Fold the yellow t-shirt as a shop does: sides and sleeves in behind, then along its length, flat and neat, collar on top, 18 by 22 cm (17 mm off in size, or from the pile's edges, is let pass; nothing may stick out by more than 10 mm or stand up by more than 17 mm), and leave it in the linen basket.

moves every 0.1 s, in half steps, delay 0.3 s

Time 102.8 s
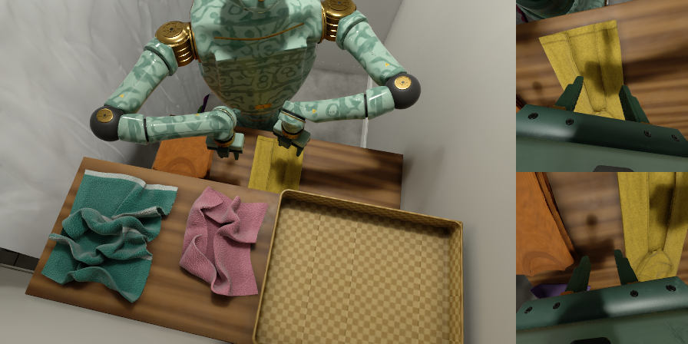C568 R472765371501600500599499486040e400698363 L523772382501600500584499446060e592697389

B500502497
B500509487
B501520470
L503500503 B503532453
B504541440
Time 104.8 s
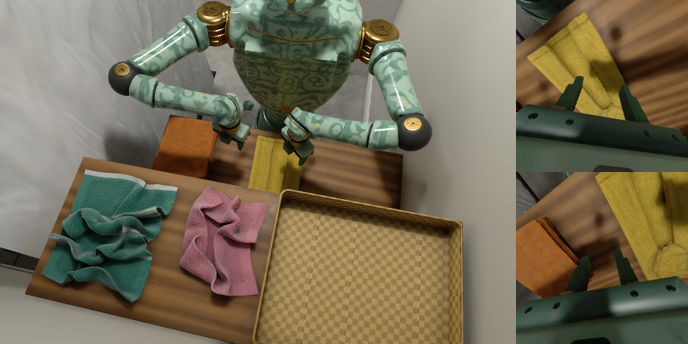C568 R475765383501600499588499453040e405698399 L527772376500600499561499420060e594697358

R513516515502520496500 L503512512499514502500
R513518515502522496500 L504512515499514502500
R515520515502526496500 L504514517499516502500
R519520517502528496500 L505516518499518502496
R520522520502530494500 L505518518499520502500
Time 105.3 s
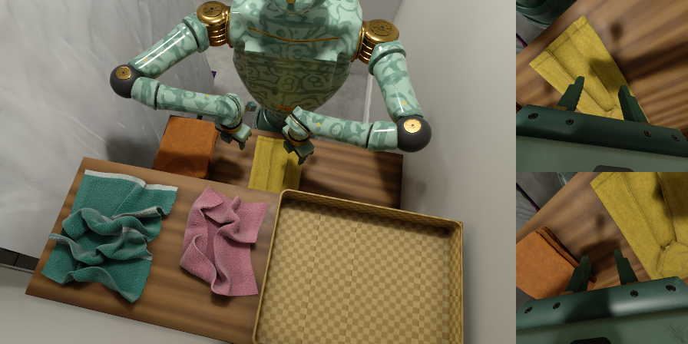C568 R478768385503600500582497442040e406702399 L527774378499600499554500416057e594699358

R520524520502530494500 L506518520501520503497
R520524520502532494500 L506520520501520503500
R522524520505534493497 L506520520498522504500
R524526521503534493500 L506520522498522504500
R524528521502534494500 L506522522499522502495
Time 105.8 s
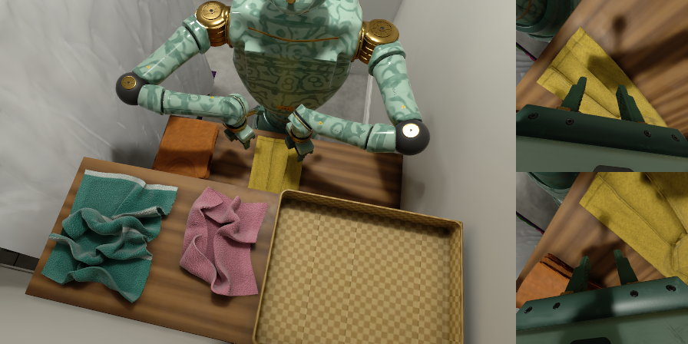C568 R483774389507600501563496423040e407709397 L529779383497600500538501408050e596704358

R521528522502534494500 L508522523499522502500
R522526520502534494500 L508520523498524504500
R522526520503534493500 L506520522500522504500
R522526520503534493500 L506520520501522503496
R520524520502534494500 L506520520499522502500
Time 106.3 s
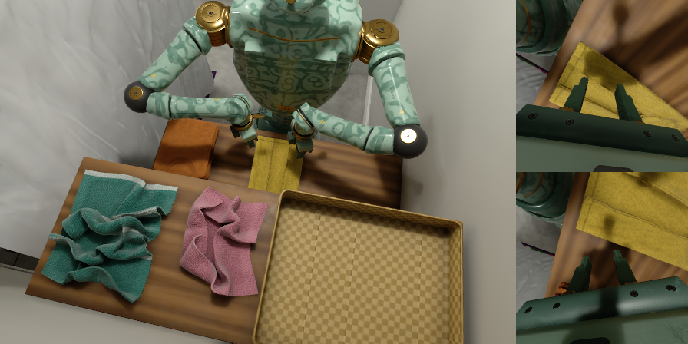C568 R488781394513599501536496407037e409719397 L530785388494600499518500402045e597710359

R520524520502532494500 L506518520499520502500
R521522518502530494500 L506518520498520504500
R519522517504528495500 L505516519498518504496
R517520516503526497500 L505516518499516502500
R513518515502524496500 L504514515499516502500
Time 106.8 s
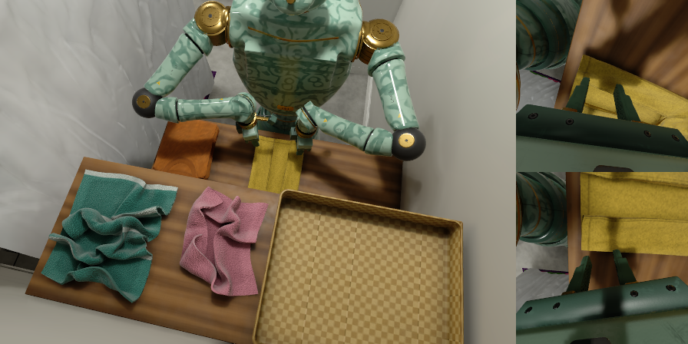C568 R494788399518598499507498400037e411730399 L532790393491600501499500400041e598716360

R512516512502520496500 L503512512499514502500
R510512511502518496500 L503510512499512502500
R508508508 L503506508
R503502503
hold
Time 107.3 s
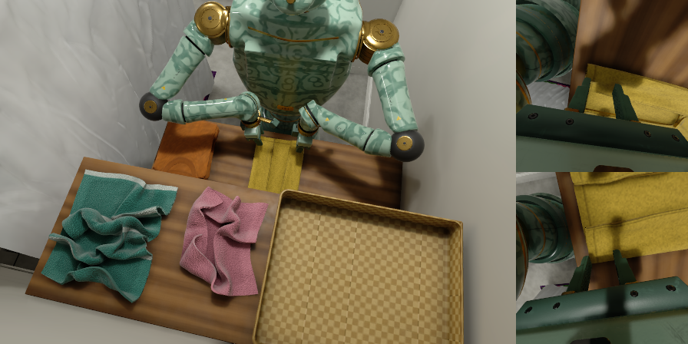C568 R497793402521598497487500401037e414737401 L533793397490599501486500401037e599720361

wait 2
R500506500 L500506500
R500512500 L500512500
R499516497 L502516501
R499516497 L502516501
R500516500 L501516498
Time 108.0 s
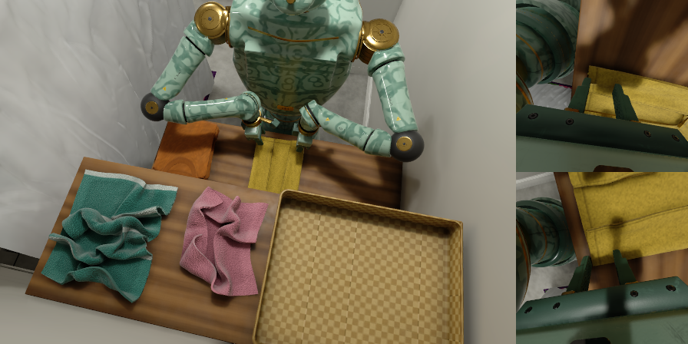C568 R498794403521598497485500401037e414738402 L533795397489599501485500401037e599721361

R500514500 L501514498
R500508500 L500508500
L501502503500500500497
L499500502500500500509
hold
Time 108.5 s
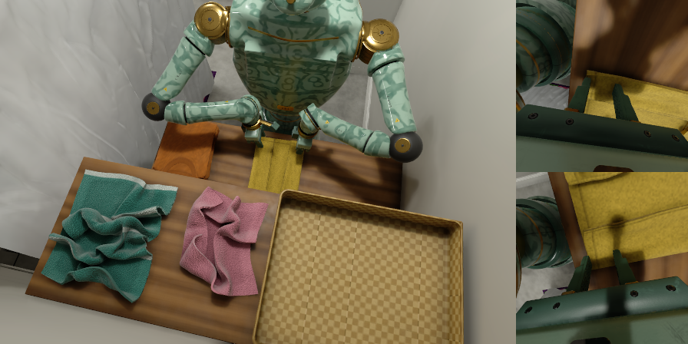C568 R497798402521598497485500401037e414739403 L533799397489599501485500401037e600724362

hold
hold
R500508500 L502508501
R500514500 L502514501e506516507
R499512502 L500512500
L500504500
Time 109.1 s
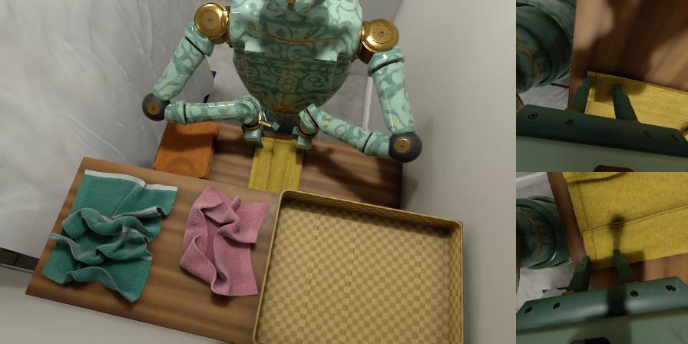C568 R498798402521598497485500401037e414740403 L533799397489599501485500401036e600724362

hold
hold
R500502500 L500502500
L500504500
R500504500
hold
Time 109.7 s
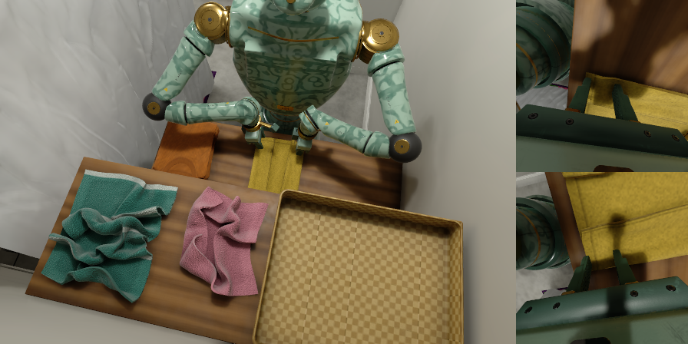C568 R497800402521598497485500401037e414740404 L533801397489599501485500401036e600726363

hold
hold
L500504500
hold
L500504500
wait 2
R498502495499500502493 L500504496500500500494
R498502490499500502490 L499504493500500500490
R498502490 L500504491
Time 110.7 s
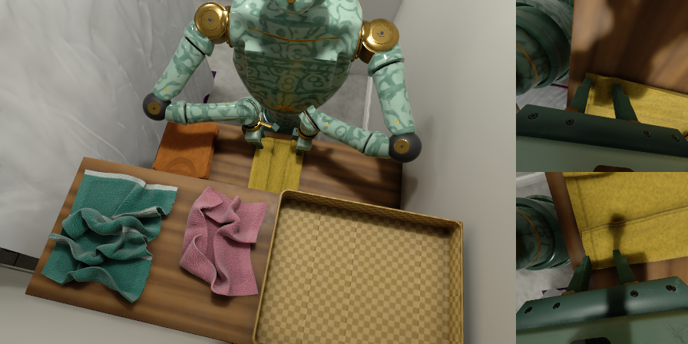C568 R498800402521598497485500401037e414740404 L533801397489599501485500401036e600726363

R500502491500502500495 L500504491500500500495
R499502493 L500504491
R499502493500500500495 L499504493498500499495
R499502493 L499504493
R499502493500500500495 L499504493500500500495
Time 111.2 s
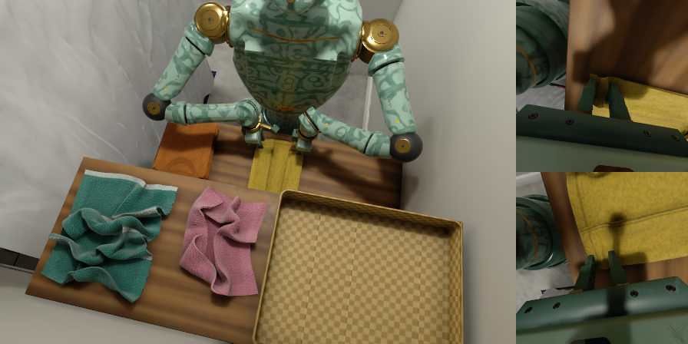C568 R497800401520598497485500401022e414740404 L533801396489599502485500401022e601726363

R499502493 L499504493
R499502493 L501504494
L500504496
hold
hold
